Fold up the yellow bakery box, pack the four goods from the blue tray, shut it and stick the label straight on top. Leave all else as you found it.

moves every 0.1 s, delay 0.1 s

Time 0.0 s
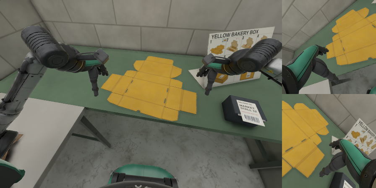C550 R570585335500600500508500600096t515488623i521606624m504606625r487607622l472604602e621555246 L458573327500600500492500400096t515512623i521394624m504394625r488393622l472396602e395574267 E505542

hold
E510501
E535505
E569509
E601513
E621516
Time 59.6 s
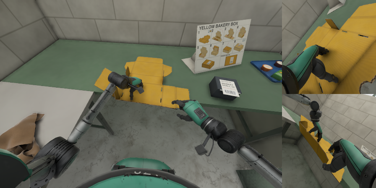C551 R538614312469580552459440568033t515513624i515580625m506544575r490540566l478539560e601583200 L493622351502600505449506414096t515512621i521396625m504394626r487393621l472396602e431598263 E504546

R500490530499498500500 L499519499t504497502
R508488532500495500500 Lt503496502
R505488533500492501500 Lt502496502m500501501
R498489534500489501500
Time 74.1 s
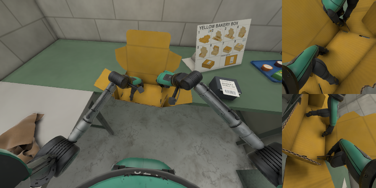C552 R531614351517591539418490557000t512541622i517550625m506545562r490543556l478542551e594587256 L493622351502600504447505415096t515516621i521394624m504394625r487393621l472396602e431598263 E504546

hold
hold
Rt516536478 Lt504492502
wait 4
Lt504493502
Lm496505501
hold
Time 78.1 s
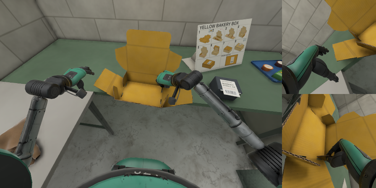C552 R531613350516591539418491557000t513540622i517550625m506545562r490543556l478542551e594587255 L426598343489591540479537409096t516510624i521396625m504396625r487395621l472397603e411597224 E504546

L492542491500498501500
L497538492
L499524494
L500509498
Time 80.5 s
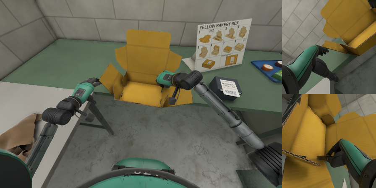C552 R531613350516591539418491557000t513540622i517550625m506545562r490543556l478542551e594587255 L443605336511581558471558424096t516510624i521396625m504396625r487395621l472397603e407591210 E504546

L522493499502515492500
L521494499502514492500i501500500
L513497499501509495500
hold
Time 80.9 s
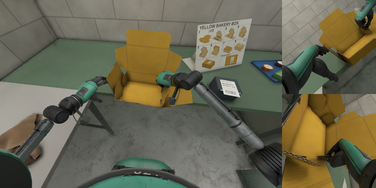C552 R531613350516591539418491557000t513540622i517550625m506545562r490543556l478542551e594587255 L453602336531577556463564433096t516510624i521396625m504396625r487395621l472397603e393582216 E504546

hold
L501500500
hold
hold
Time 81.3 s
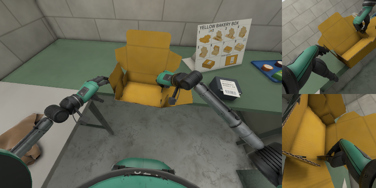C552 R531613350516591539418491557000t513540622i517550625m506545562r490543556l478542551e594587255 L453602335532577556462564433096t515510624i521397625m504396625r487395621l472397603e393582216 E504546

R500507498 L505499499500501500500i500501500
R500509497 L509499498500502500500i500502500
R500511497 L512499498500502500500i500503501
R500512497 L511499499500502500500i501503501
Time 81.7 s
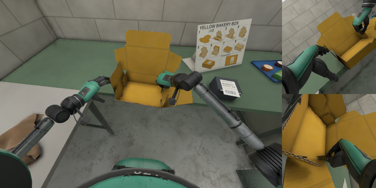C552 R531614349516591539418490557000t513540622i517550625m506545562r490543556l478542551e594587254 L456602335533577555461564434096t515510624i521398625m504396625r487395621l472397603e394583217 E504546

R500512497 L507500499i501505501
R501512498 L503500500i501505501
R501512498 Li501504501
R501513498 Li500505502
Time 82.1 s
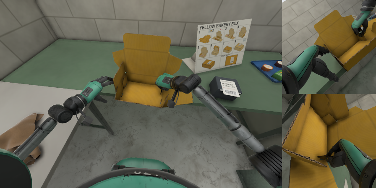C552 R530616348516591539418490557000t514540623i517550625m506545562r490543556l478542551e594588253 L458602335534576555461564434096t515510624i521403626m504396625r487395621l472397603e395583217 E504546

R501513498t515536479i510461472
Li500503501
Li501501500
Rt507537477i509461472 Li501498499
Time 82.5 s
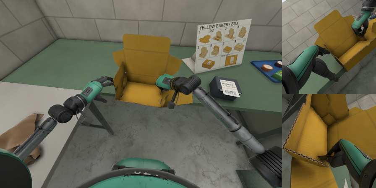C552 R530616348516590540418490557000t513540622i517550625m506545562r490543556l478542551e594588253 L458602335534576555461564434094t516510624i521407628m504396625r487395621l472397603e395583218 E504546

Li501497499
Li500496499
Li500496499
Rt511536479
L501501502
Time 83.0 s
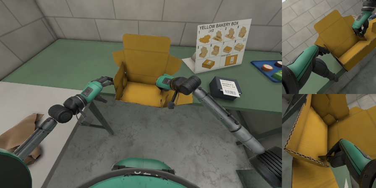C552 R530617348516590540418490557000t511541622i517551625m506545562r490543556l478542551e594588252 L458602335534576555461564434096t516510624i521403626m504396625r487395621l472397603e395583218 E504546

Li500499500
hold
Li500501500
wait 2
L510500499499498501500i500501501
L519501496499496501500i500502501
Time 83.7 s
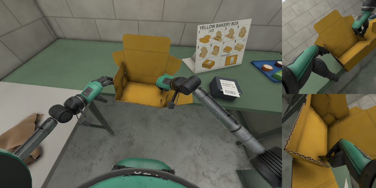C552 R530617348516590540418490557000t511541622i517551625m506545562r490543556l478542551e594588252 L458602335533577555461564434096t515510624i520403626m504396625r487395621l472397603e397586217 E504546

L524502495500495500500i501501500
Rt512536478 L524504495500495500500
L524507495499496501500i503497499
L523509495498498501500
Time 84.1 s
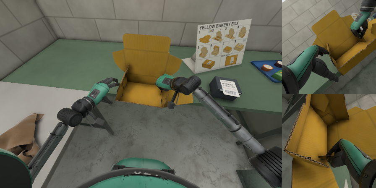C552 R530617348516590540418490557000t511541622i517551625m506545562r490543556l478542551e594588252 L467603333529577557466564432094t515510624i518406627m504396625r487395621l472397603e415596211 E504546

L516507497498499501500
Li504500501
Li504503501
Li505503501
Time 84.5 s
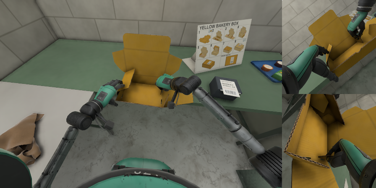C552 R530617348516590540418490557000t511541622i517551625m506545562r490543556l478542551e594588253 L472604331527577557467563430096t515510624i519402626m504396625r487395621l472397603e420597210 E504546

hold
hold
Rt513536478
Lt500494501i501504501m500504500r500505500l500502501
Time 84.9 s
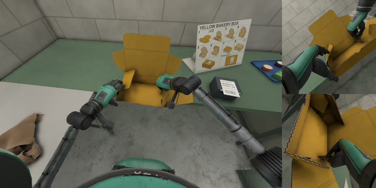C552 R530617348516590540418490557000t511541622i517551625m506545562r490543556l478542551e594588252 L472604332527577557467563430095t515510624i521403626m504396625r487395621l472397603e420597210 E504546

L503502502t500488501i501507500m500510500r500511500l500507503
L504502502500500500500t500487500i500508499m500512500r500513500l500508504
L504502503t499490500i501507499m500512500r500513500
L504502503500501500500t499498500i501509500m500512500r500513500l501506503
L503501503500502500500t500504500i501512500m500512500r500512500l501509502
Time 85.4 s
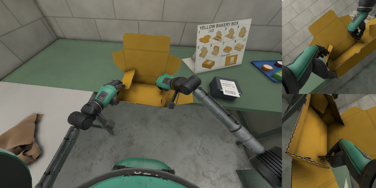C552 R530617348516590540418490557000t511541622i517551625m506545562r490543556l478542551e594588252 L472604332527577558468564430073t515497625i520408625m504410625r487411621l472405607e422598211 E504546

L503502503500502500500i501512500m500512500r500511500l500511502
L503502503i502512500m500505500r500505500l500511501
L503502502500502500500i502512500m500505500r500504500l500505500
L503503502t500486501i501506500m500503499r500499500l500503500
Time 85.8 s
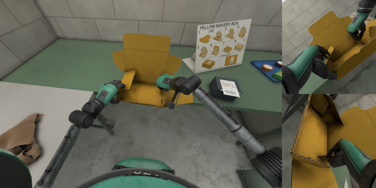C552 R530617348516590540418490557000t511541622i517551625m506545562r490543556l478542551e594588252 L473603333529576558467565431069t515502624i520414625m504421625r488423621l473418609e420598212 E504546

Rt514536478i510461472 L503503503t501479501i501508500m500504499r500499500
L503502503500501501500t501488501i501503500m500501499
L503502503t500501500i501500500m500499500
L503502503500502500500
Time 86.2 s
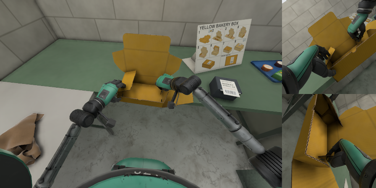C552 R530617348516590540418490557000t511541622i517551625m506545562r490543556l478542551e594588253 L474603334530575559466566433051t515488626i520418625m504425624r487422621l472420609e420598213 E504546

L502502504
L502501504501501500500
L502501503501501500500
L503501503
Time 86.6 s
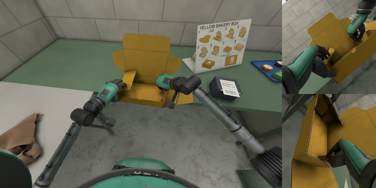C552 R530617348516590540418490557000t511541622i517551625m506545562r490543556l478542551e594588253 L475603335531574559466567434059t515493625i520417625m504423625r487422621l472420609e418598215 E504546

L503501504500501500500t501496499i500503500m500502500r500503500l500503500
L503501504500501500500
L502501504500501500500t501496500l500503500
L502500504500501499500i501502500
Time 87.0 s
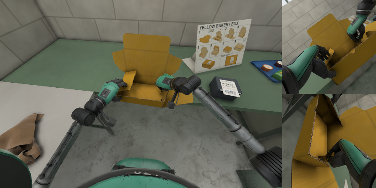C552 R530617348516590540418490557000t511541622i517551625m506545562r490543556l478542551e594588253 L476603336532574559465567435056t515492624i520419625m504425625r487424621l472422609e418598216 E504546

L502500504t500494500i501505500m500505500r500502500l500502500
L502501503500501500500t500493500r500504500l500504500
Rt515536478 Lr500504500
Lt501493500m500502500
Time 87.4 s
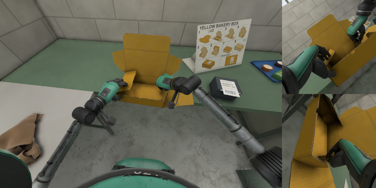C552 R530617348516590540418490557000t511541622i517551625m506545562r490543556l478542551e594588253 L476602336533573559465568436053t515492625i521421625m504428625r488427621l472426609e417598217 E504546

Li500502500
hold
hold
hold
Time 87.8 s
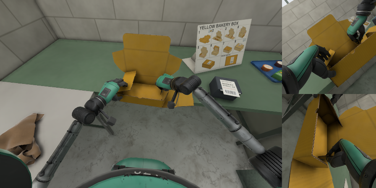C552 R530616348516590540418490557000t512541622i517551625m506545562r490543556l478542551e594588253 L476602336533573559465568436052t515492625i521421625m504428625r488429621l472427609e417598217 E504546

L499503499494504504500t501495500
L497505497489509507500t500498500i500501500m500501500
L496507497487512508500t500503500i500499500m500501500r500499500l500499500e467488527
L495508498488514508500t499505500i500498500m500501499r500498500l500498500
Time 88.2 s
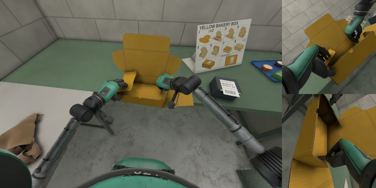C552 R530616348516590540418490557000t512541622i517551625m506545562r490543556l478542551e594588253 L475603335533580550456560433050t515488625i520421625m503424626r488429621l472427609e408595224 E504546

L495508501491517507500t500505500i500497500m501501499r500497500l500497500
Rt509536478i509461472 L495507505494519505500t500504500i500497500m501502499r500497500l500497500e462472535
L494508507495519504500t500506500i500494500m501497500r500493500l500493500e472474533
L494508507496519503500t500510500i500489500m501484500r500484500l500483499e482480531
